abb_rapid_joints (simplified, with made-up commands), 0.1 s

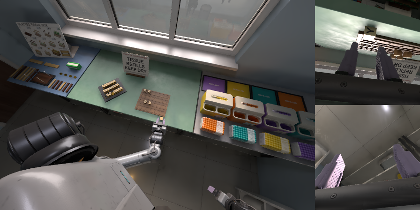R joints 8 71 -40 118 -71 -31 121, 280 -369 887, 0 0 -100, 0 100 0, 94. L joints -22 -7 -31 100 63 -20 -3, 380 181 857, 66 44 -61, -56 83 -1, 36. Torso joints 542. Base. Head 45 66. Camera 202 42 1652, 29 29 -91, 71 -71 0
T_ROB_R: MoveAbsJ [8.4,70.8,-40.3,118.0,-70.7,-31.3,120.8], v10, fine, tool0;
T_ROB_R: g_MoveTo 94.0;
T_ROB_L: MoveAbsJ [-21.7,-7.0,-30.8,100.2,63.4,-20.5,-3.0], v10, fine, tool0;
T_ROB_L: g_MoveTo 35.9;
Set_torso [542.4];
Set_base [0.0,0.0,0.0];
Set_head [45.0,66.0];

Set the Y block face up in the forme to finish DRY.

T_ROB_L: MoveAbsJ [-21.7,-7.1,-30.3,100.9,62.9,-22.7,-4.0], v30, fine, tool0;
Set_base [0.0,-0.1,0.0];
Set_head [44.9,66.0];
